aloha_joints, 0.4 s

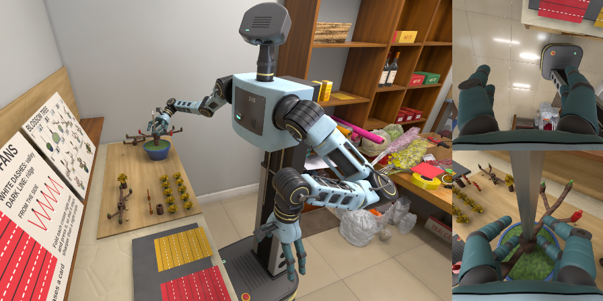R joints -9 51 50 45 94 -91 -7, 343 -645 181, 72 43 -55, 51 -86 0, 47, tips 19 -32 132, 19 32 131, -19 21 130, -19 -21 130. L joints -38 43 40 139 59 -110 102, 260 396 216, 0 0 -100, 0 -100 0, 112, tips 19 66 131, 19 -66 131, -19 -66 131, -19 66 131. Torso joints 781. Base. Camera 600 696 751, -43 -77 -47, -88 48 2
[-0.670, 0.743, 0.690, 2.419, 1.027, -1.918, 1.783, 1.00, 0.019, 0.066, 0.131, 0.019, -0.066, 0.131, -0.019, -0.066, 0.131, -0.019, 0.066, 0.131, -0.153, 0.889, 0.877, 0.787, 1.646, -1.584, -0.119, 0.42, 0.019, -0.032, 0.132, 0.019, 0.032, 0.131, -0.019, 0.021, 0.130, -0.019, -0.021, 0.130, 0.781, 0.000, 0.000, 0.000]

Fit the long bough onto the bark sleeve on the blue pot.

[-0.670, 0.744, 0.689, 2.420, 1.027, -1.918, 1.785, 1.00, 0.019, 0.066, 0.131, 0.019, -0.066, 0.131, -0.019, -0.066, 0.131, -0.019, 0.066, 0.131, -0.121, 0.896, 0.847, 0.729, 1.634, -1.574, -0.160, 0.43, 0.019, -0.032, 0.132, 0.019, 0.032, 0.131, -0.019, 0.004, 0.124, -0.019, -0.005, 0.124, 0.781, 0.000, 0.000, 0.000]
